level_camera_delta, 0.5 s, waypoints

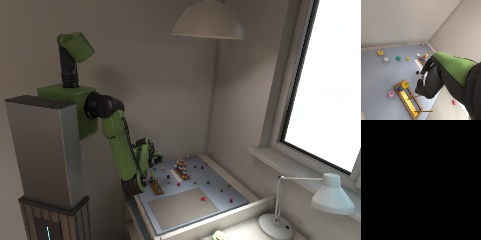R -108 721 1158, 4 100 3, 58 -5 81, 6, tips 18 32 106, 18 61 108, 7 44 66, -10 41 59. Base. Camera 1624, 2 33 94, 100 -7 0

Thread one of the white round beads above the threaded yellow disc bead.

R490520503500498503496t500501499i500497499m500500500r500500500 B500500500
